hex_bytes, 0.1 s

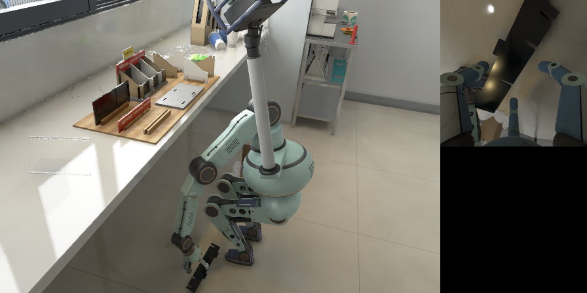R -34 1453 1247, 32 91 26, -80 11 59, 94, tips 0 -55 147, 48 28 147, -48 28 147. Base. Camera 1544, 3 52 86, 100 -5 0

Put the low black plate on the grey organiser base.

8057E98367EF7C07F1554800800800800800800800800800800800800
